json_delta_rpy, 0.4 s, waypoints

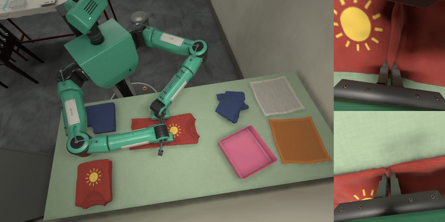R 638 -51 17, 0 0 -100, -58 -81 0, 6. L 519 26 18, 0 0 -100, -59 -81 0, 7. Base. Camera 840 -124 947, -35 22 -91, 64 76 -6

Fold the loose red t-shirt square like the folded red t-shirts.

{"right": {"position": {"x": -0.2, "y": 0.0, "z": 10.8}, "grip": 0.05}, "left": {"position": {"x": -0.1, "y": 0.1, "z": 11.0}, "grip": 0.05}, "base": {"forward": 0.0, "left": 0.1, "turn_left": 0.0}}
